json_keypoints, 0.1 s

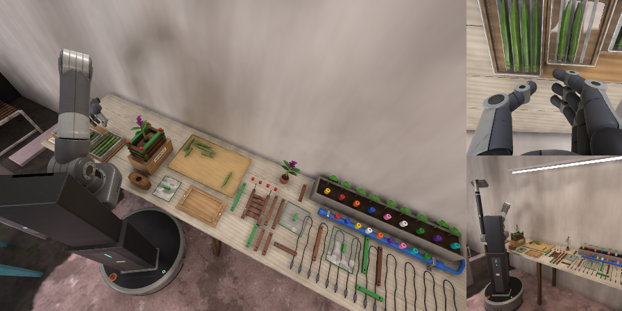R 610 160 122, 1 0 -100, 52 85 1, 29, tips 0 -27 176, 30 24 179, 0 25 178, -30 25 178. Base. Camera -421 -517 1139, 57 -11 -81, -10 -99 6
{"arm": {"points": [608.7, 160.2, 242.3, 597.0, 139.7, 122.2, 622.3, 181.2, 122.5], "thumb": [0.0, -26.9, 176.5], "index": [30.3, 24.1, 178.7], "middle": [0.0, 25.0, 178.2], "ring": [-30.3, 24.9, 178.3]}, "base": [0.0, 0.0, 0.000]}

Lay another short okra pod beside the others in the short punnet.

{"arm": {"points": [609.2, 98.8, 249.9, 596.2, 78.6, 129.9, 621.7, 119.8, 130.0], "thumb": [0.0, -27.1, 176.4], "index": [30.3, 24.2, 178.7], "middle": [0.0, 25.1, 178.2], "ring": [-30.3, 24.4, 178.3]}, "base": [0.0, 0.0, -0.001]}
